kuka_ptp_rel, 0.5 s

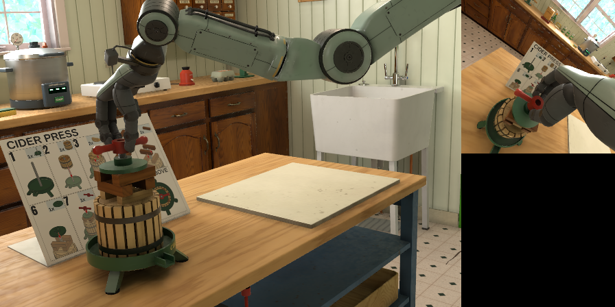R joints 11 52 58 -29 -86 50, 816 -235 273, 2 0 -100, 41 -91 1, 28, tips 18 31 148, 31 79 149, 7 78 149, -13 51 67. Torso joints 703. Base. Camera 967 839 482, -33 -92 -23, -94 35 -5

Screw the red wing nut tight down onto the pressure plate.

PTP_REL {A1 -3.57, A2 -5.17, A3 6.24, A4 -11.66, A5 4.23, A6 2.45}
GRIP(36.4)
SET_thumb({thumb_x -0.1, thumb_y -8.6, thumb_z 0.8})
SET_index({index_x 0.2, index_y 7.2, index_z 0.5})
SET_middle({middle_x 0.0, middle_y 7.1, middle_z 0.6})
SET_ring({ring_x 0.0, ring_y -0.1, ring_z 1.2})
